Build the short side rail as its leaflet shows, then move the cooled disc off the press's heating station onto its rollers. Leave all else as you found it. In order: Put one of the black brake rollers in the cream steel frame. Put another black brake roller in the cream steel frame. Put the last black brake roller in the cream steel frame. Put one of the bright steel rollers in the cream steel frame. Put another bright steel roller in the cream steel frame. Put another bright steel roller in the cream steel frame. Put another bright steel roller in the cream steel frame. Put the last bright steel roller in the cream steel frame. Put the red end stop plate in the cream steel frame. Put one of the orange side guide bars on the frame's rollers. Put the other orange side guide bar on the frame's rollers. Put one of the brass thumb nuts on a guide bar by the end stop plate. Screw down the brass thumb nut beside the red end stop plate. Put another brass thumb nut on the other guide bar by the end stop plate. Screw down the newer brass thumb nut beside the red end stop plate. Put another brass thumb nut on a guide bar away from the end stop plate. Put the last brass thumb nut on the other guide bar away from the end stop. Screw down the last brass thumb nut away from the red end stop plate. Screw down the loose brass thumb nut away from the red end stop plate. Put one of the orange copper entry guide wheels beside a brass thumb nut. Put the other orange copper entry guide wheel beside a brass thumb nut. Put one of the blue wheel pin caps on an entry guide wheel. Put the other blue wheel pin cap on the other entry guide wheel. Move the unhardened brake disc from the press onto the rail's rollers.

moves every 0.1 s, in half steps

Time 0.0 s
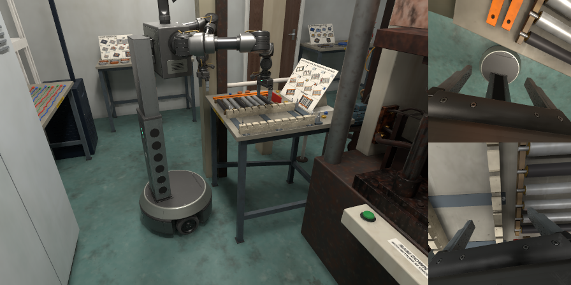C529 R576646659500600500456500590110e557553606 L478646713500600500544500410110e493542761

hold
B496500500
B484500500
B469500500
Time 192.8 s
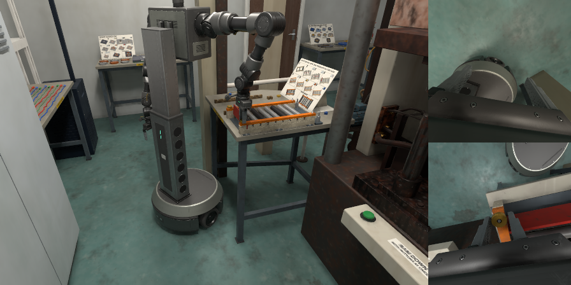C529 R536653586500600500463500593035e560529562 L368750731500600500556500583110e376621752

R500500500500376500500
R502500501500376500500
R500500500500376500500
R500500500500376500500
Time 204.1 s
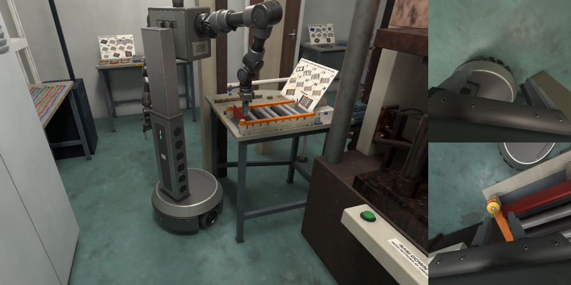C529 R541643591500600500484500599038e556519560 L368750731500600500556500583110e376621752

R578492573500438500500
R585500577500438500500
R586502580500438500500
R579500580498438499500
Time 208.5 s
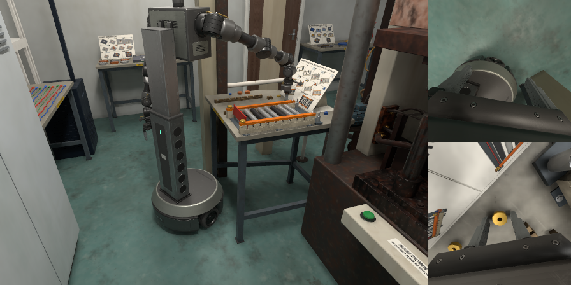C529 R624670704499600500475499403043e574573679 L368750731500600500556500583110e376621752

R501510498
hold
hold
R500500500501498498477
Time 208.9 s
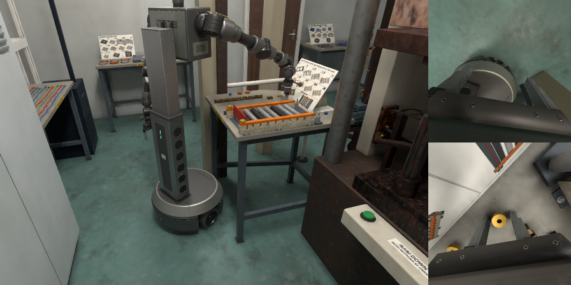C529 R624671704500600500475500403043e573574679 L368750731500600500556500583110e376621752

R499500502
R500500500500500500500
hold
hold
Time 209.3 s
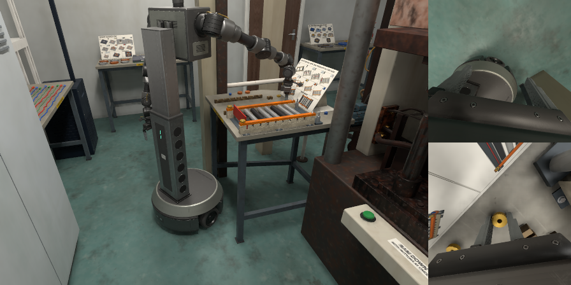C529 R624671704500600500476500403029e573574679 L368750731500600500556500583110e376621752

hold
R500470500e534462468
R500438500e564430437
R502412501500500500500
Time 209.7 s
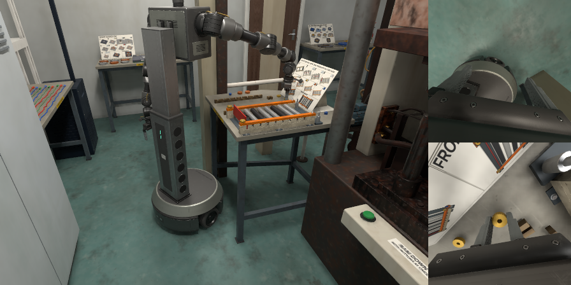C529 R624664704500600500476500403028e579567673 L368750731500600500556500583110e376621752

R497410496
R499414490500494500500
R499426481499486502500
R500448475499468502500
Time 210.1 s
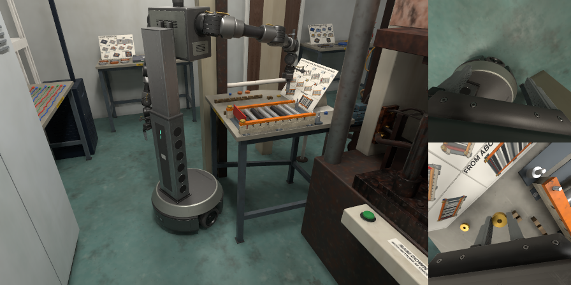C529 R624647701500600499483499401028e588554660 L368750731500600500556500583110e376621752

R500470470499446502500
R500488468502434501500
R502492467502432501500
R500496463500432500500
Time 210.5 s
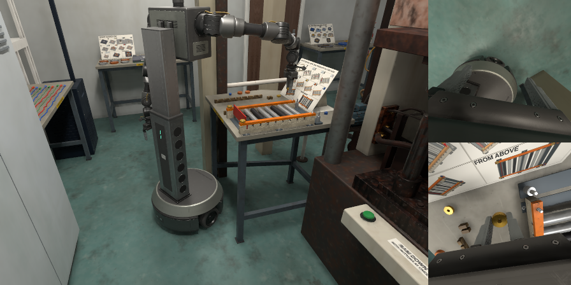C529 R625644694500600500529500404028e591548652 L368750731500600500556500583110e376621752

R500496463500432500500
R501498462500432500500
R503500458499434502500
R501500457499432502500
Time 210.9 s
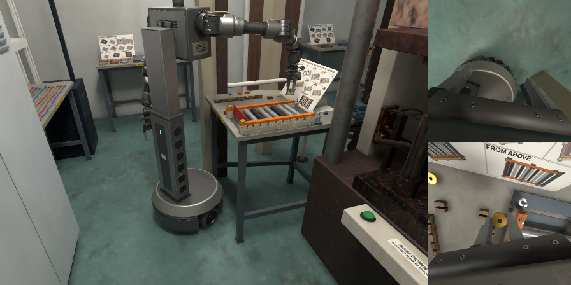C529 R625644686500600499570500429028e593545645 L368750731500600500556500583110e376621752

R500498459500432500500
R500500459500432500500
R501498462502432501500
R501500466500432500500
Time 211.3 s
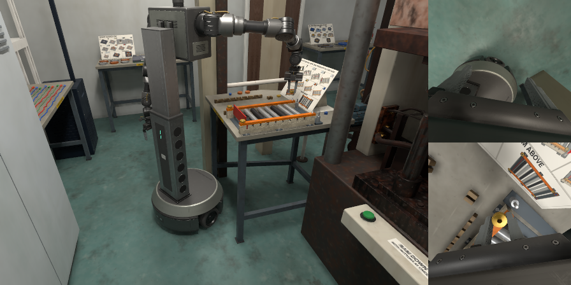C529 R625644678500600500596500471028e593542638 L368750731500600500556500583110e376621752

R500502470500434500500
R501510469500442500500
R501522469500456500500
R500520475500474500500
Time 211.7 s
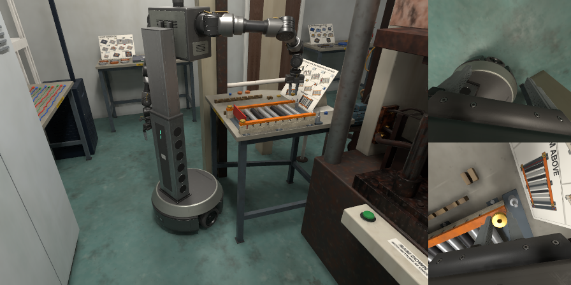C529 R625647672500600500600500508028e593541633 L368750731500600500556500583110e376621752

R501510487
R501502498500498500500
hold
R499498502
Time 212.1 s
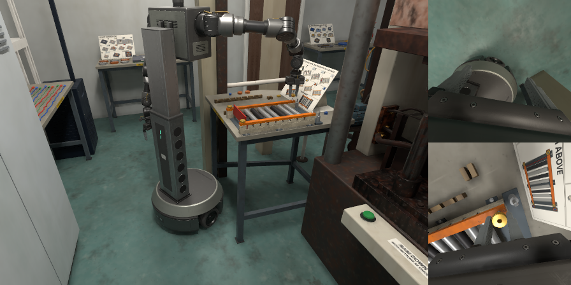C529 R626648671500600500599500510028e593542633 L368750731500600500556500583110e376621752

hold
R497502501
R497506501
R499508502
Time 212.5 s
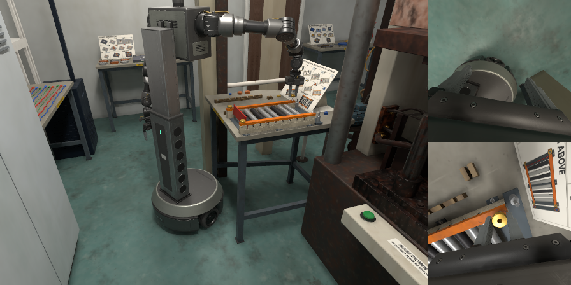C529 R625649671500600500599500510028e593542633 L368750731500600500556500583110e376621752

R501508503
R499510502
R498510499
R499510497
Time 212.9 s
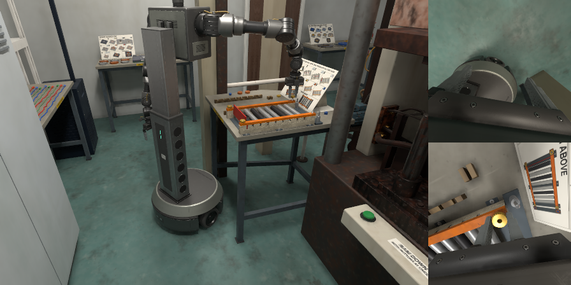C529 R625650671500600500599500510029e593543634 L368750731500600500556500583110e376621752

R499514497
R499518497
R503502499
R501500498
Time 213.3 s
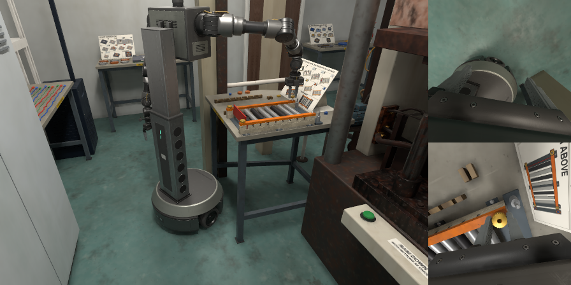C529 R626650672500600500599500510029e593543634 L368750731500600500556500583110e376621752

hold
hold
hold
hold
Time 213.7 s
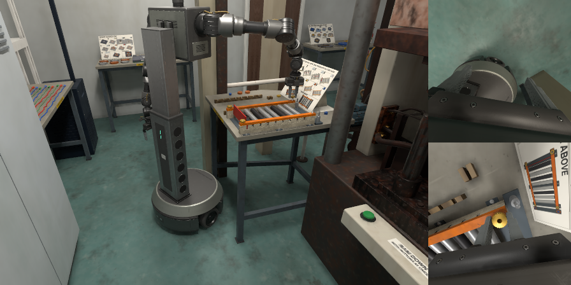C529 R625650671500600500599500510028e593543634 L368750731500600500556500583110e376621752

R501500498
R499502497
R498504499
R500504500
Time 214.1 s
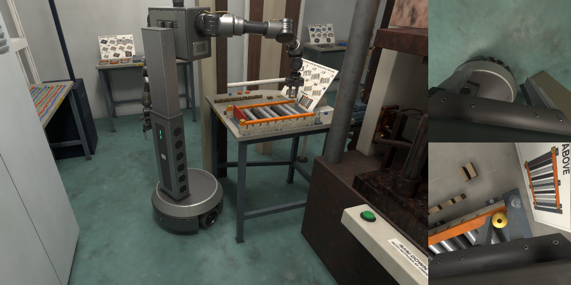C529 R625651671500600500599500510028e593544634 L368750731500600500556500583110e376621752

R500506500
R500506500
R499506502
R499506502
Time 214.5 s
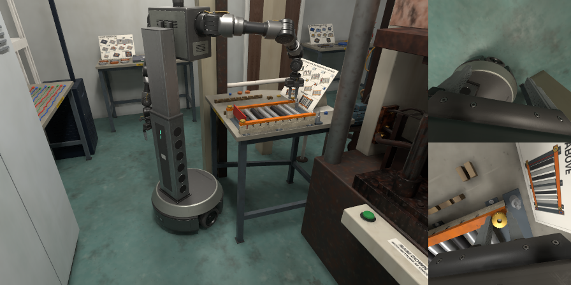C529 R625652671500600499599500510028e593544634 L368750731500600500556500583110e376621752

R499506502
R499506502
hold
hold
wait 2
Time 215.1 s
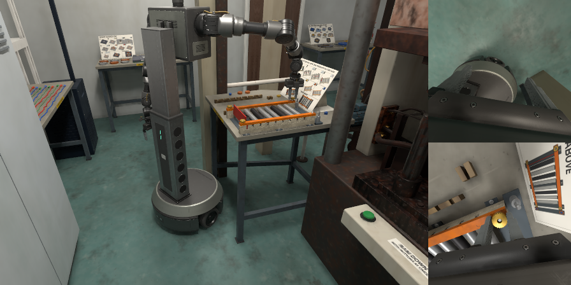C529 R625653671500600500599500510028e593545634 L368750731500600500556500583110e376621752

R500506500
R497506501
R496506503
R498508503
R500506504
hold
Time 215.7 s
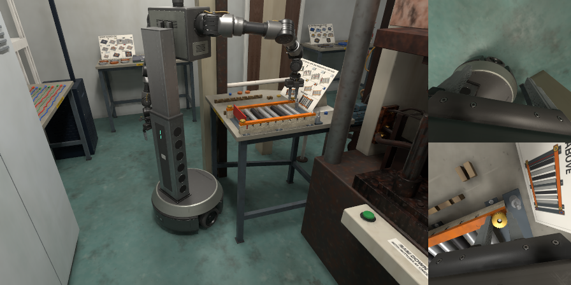C529 R625653671500600500600500510029e593545634 L368750731500600500556500583110e376621752

R501506503
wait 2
R502506501
R503506499
R501506498
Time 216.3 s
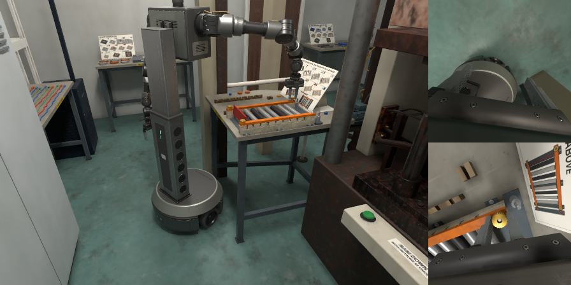C529 R625653671500600500599500510028e593545634 L368750731500600500556500583110e376621752

R498506499
R498508499
R497508498
R497506498
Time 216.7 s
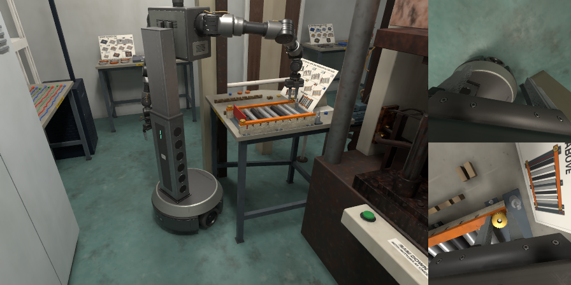C529 R625653671501600500599499510028e593545634 L368750731500600500556500583110e376621752

R494506499
R495506502
hold
R492506502
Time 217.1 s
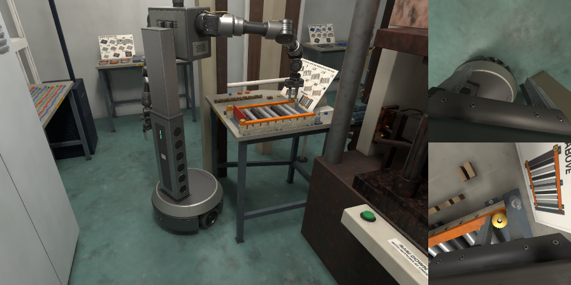C529 R625653671501600500600499510028e593545634 L368750731500600500556500583110e376621752

R494506503
R494506506
hold
R496506507
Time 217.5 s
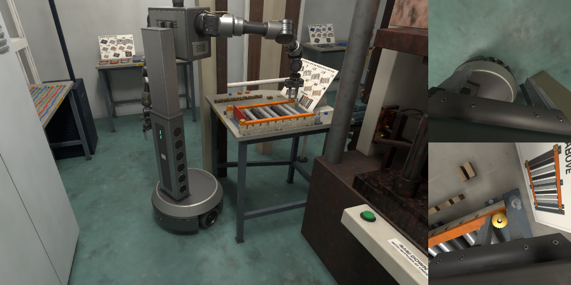C529 R625653671501600500600499510028e593545634 L368750731500600500556500583110e376621752

R498506508
R500506509
hold
R502506508
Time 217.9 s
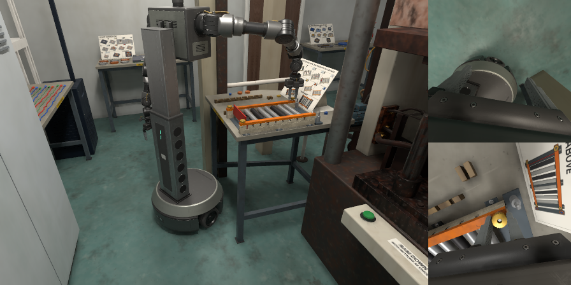C529 R625653671500600499600500510028e593545635 L368750731500600500556500583110e376621752

R503506506
R505506507
R506506506
hold
R505506503
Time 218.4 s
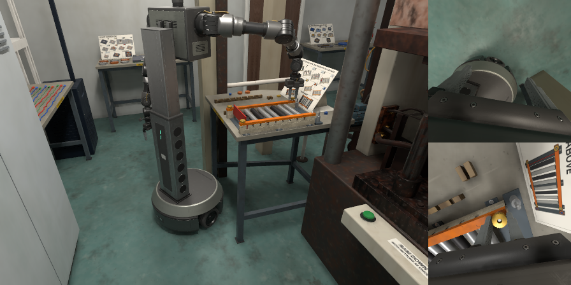C529 R625653671500600499600500510028e593545635 L368750731500600500556500583110e376621752

R506506501
hold
R505506498
R504506497
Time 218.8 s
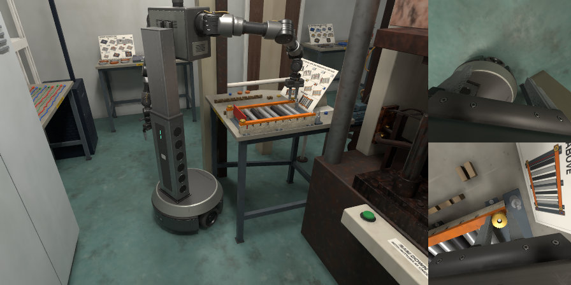C529 R625653671500600500599500510028e593545635 L368750731500600500556500583110e376621752

hold
R503508495
R499508493
R498506495
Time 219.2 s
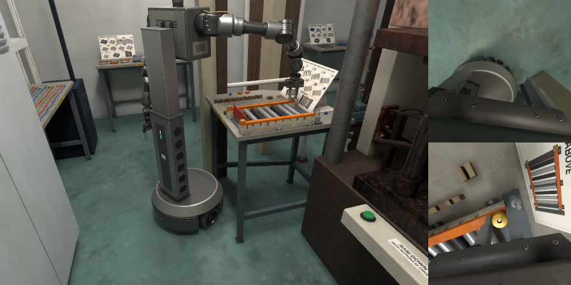C529 R625653671500600501599499510028e593545634 L368750731500600500556500583110e376621752

R497508494
R495508493
R492506493
R496506495
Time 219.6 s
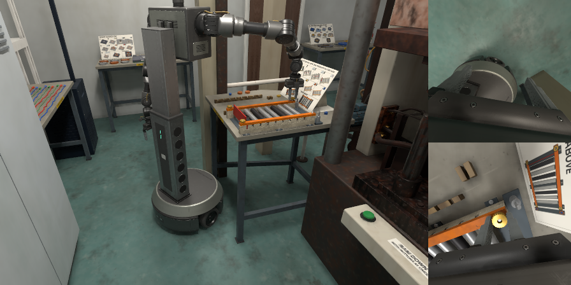C529 R625653671501600501599499510029e593545633 L368750731500600500556500583110e376621752

R497506496
hold
R499508497
hold
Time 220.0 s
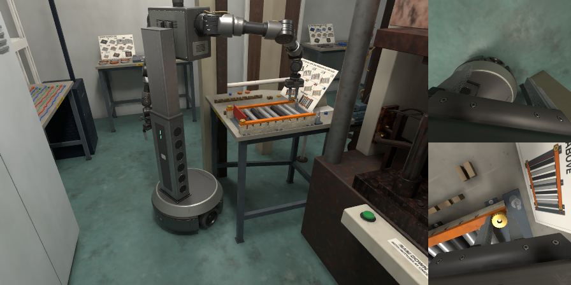C529 R625653671501600500599499510029e593545634 L368750731500600500556500583110e376621752

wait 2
R501508494
R503508490
R500508491500500500500
R499508490
R497508489
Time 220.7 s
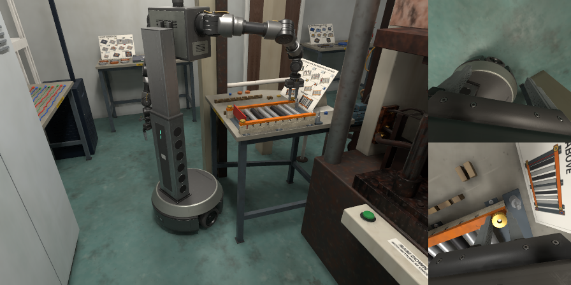C529 R625653671501600501599499510029e593545633 L368750731500600500556500583110e376621752

hold
R494508490
R492508489
R490508490
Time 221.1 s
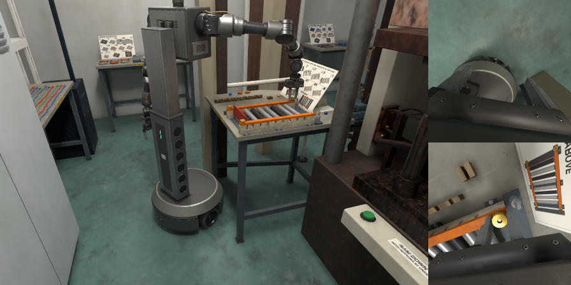C529 R625653671501600501599499510029e593545632 L368750731500600500556500583110e376621752

R487508490
R486508492
R488508493
R491508495498498503500
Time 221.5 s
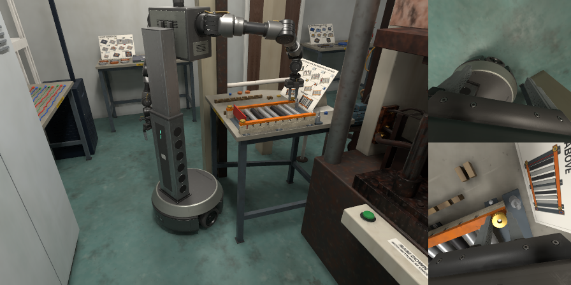C529 R625653671502600501599498510029e593545632 L368750731500600500556500583110e376621752

R496508495
R499508497
R502508497
R504508497
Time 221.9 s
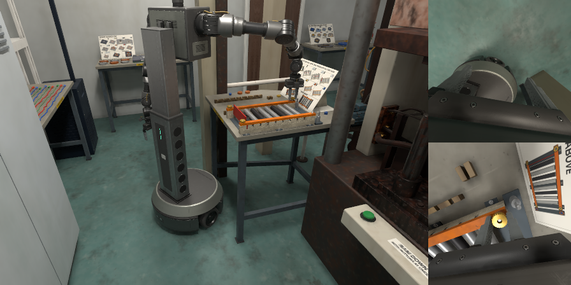C529 R625653671501600501599499511029e593545633 L368750731500600500556500583110e376621752

hold
hold
R504508497497502501500
R503508499
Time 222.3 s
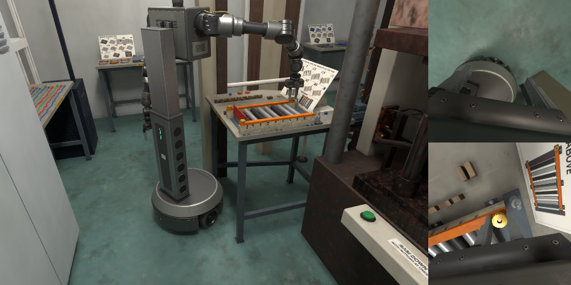C529 R625653671500600501599500510029e593545634 L368750731500600500556500583110e376621752

hold
R503506502500500500500
R505506503
R504508505
R505508507
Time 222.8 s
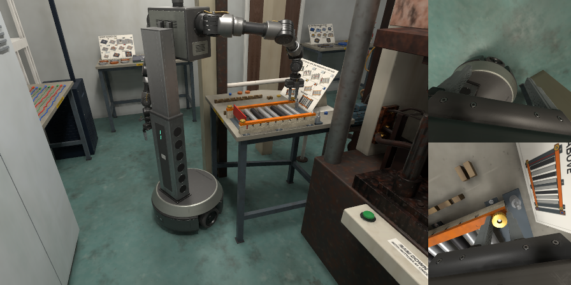C529 R625653671500600500600500510029e593546635 L368750731500600500556500583110e376621752

R509506509
R509506512
hold
hold
R506506510
